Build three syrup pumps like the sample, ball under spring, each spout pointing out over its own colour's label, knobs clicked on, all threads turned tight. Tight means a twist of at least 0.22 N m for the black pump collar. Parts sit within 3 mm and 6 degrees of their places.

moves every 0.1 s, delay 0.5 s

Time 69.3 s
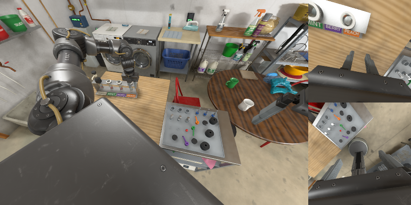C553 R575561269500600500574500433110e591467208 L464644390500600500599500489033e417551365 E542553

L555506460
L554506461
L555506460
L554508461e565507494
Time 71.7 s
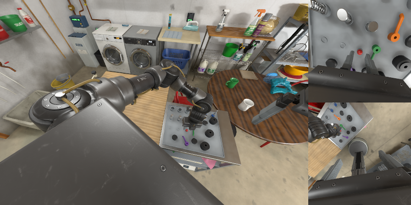C553 R575561269500600500574500433110e591467208 L559676321500600500599500489033e513576348 E542553

L500507500
hold
hold
L500500500500500500481
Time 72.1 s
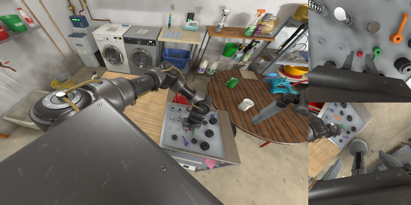C553 R575561269500600500574500433110e591467208 L559680322500600500599500489033e513579347 E542553

L500500500
hold
hold
hold
hold
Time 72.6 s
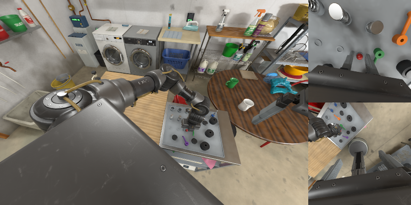C553 R575561269500600500574500433110e591467208 L559682322500600500599500489033e513581346 E542553

L499491500500500500495
L497482502
L490475508
L481472516
L471471525500500500500
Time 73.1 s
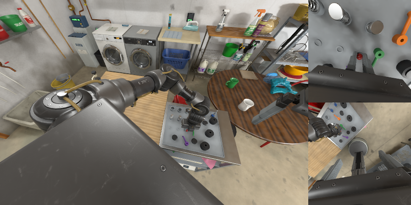C553 R575561269500600500574500433110e591467208 L559682322500600500599500489017e513581346 E542553

L462472532
L455474538e454475531
L452477540e449477528
L451479541e444477525
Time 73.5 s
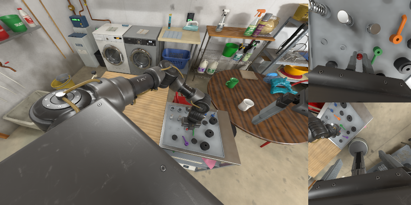C553 R575561269500600500574500433110e591467208 L556674324500600500599500489017e509574352 E542553

L451482540
L450482541
L450482542
L450483542
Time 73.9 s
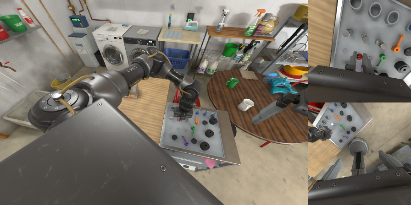C553 R575561269500600500574500433110e591467208 L540663338501600500599500489017e490564365 E542553

L451483541
L450483542e446485499
L451482542e451484495
L451483541
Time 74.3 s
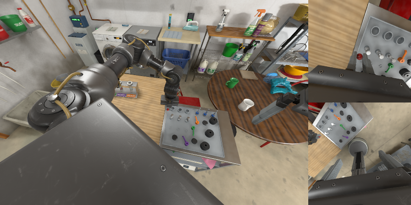C553 R575561269500600500574500433110e591467208 L519655355500600500599500489017e464557372 E542553

L451483541
L450483542
L450483542
L450485542
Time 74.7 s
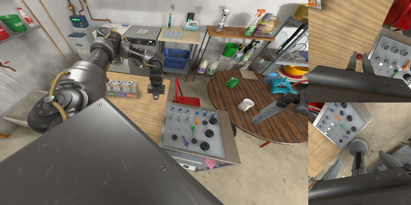C553 R575561269500600500574500433110e591467208 L498648373500600500599500489017e441551372 E542553

L451488541
L454492539e488494495
L459497535
L467504529
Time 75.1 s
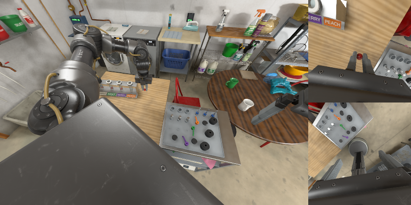C553 R575561269500600500574500433110e591467208 L477641391501600500599499489017e424548368 E542553

L475511521
L485516513
L494517506
L499513502
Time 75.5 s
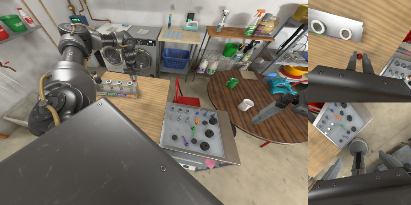C553 R575561269500600500574500433110e591467208 L457636408501600499599499489017e419546366 E542553

L500507500
hold
L500500499
hold
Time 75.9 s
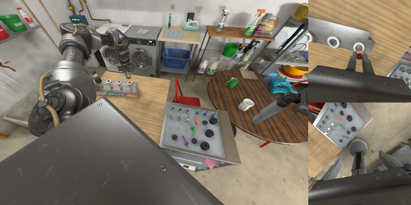C553 R575561269500600500574500433110e591467208 L448641415500600499599500489017e421549366 E542553

hold
hold
L501504500
L501508500
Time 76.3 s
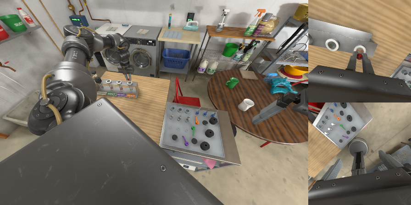C553 R575561269500600500574500433110e591467208 L448643416500600500599500489017e421550366 E542553

L500508500
L500506500
L500504500
hold
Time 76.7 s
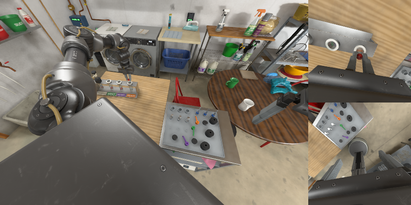C553 R575561269500600500574500433110e591467208 L448644416500600500599500489017e421550367 E542553

hold
hold
L500499499500500500511
hold
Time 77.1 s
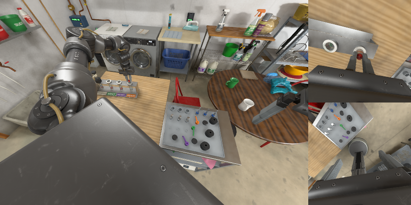C553 R575561269500600500574500433110e591467208 L448647416500600500599500489017e422551367 E542553

L500500500
hold
hold
hold
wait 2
